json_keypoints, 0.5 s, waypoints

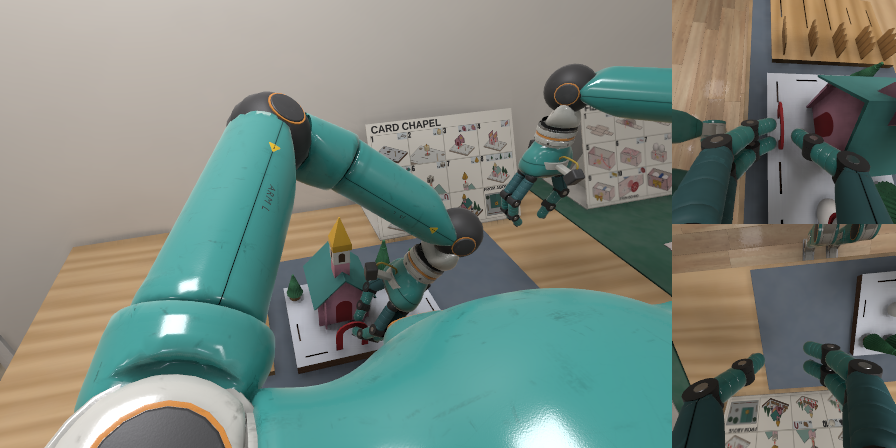R 426 -336 1022, 0 0 -100, 3 100 0, 42, tips 0 -30 145, 12 29 147, -12 29 147. L 343 22 911, 13 56 -82, 99 -9 10, 15, tips 0 16 145, 12 -16 147, -12 -16 147. Base. Camera -69 156 1429, 80 -18 -58, -24 -97 -3
{"right": {"points": [425.8, -335.3, 1141.8, 425.2, -366.4, 1021.9, 427.3, -304.9, 1021.7], "thumb": [0.0, -29.7, 145.2], "index": [11.5, 28.9, 146.9], "middle": [-11.5, 28.9, 146.7]}, "left": {"points": [327.4, -44.2, 1009.5, 360.8, 20.8, 912.7, 325.8, 24.1, 909.3], "thumb": [0.0, 16.5, 145.2], "index": [11.5, -16.3, 146.7], "middle": [-11.5, -15.5, 146.9]}, "base": [0.0, 0.0, 0.000]}

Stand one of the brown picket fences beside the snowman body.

{"right": {"points": [425.8, -335.3, 1141.8, 425.3, -366.7, 1021.9, 427.4, -304.8, 1021.7], "thumb": [0.0, -29.6, 145.2], "index": [11.5, 29.0, 146.8], "middle": [-11.5, 28.7, 146.6]}, "left": {"points": [325.5, -51.3, 1019.7, 359.6, 13.7, 923.0, 323.2, 17.0, 919.4], "thumb": [0.0, 17.3, 145.2], "index": [11.5, -15.6, 147.1], "middle": [-11.5, -16.4, 147.0]}}
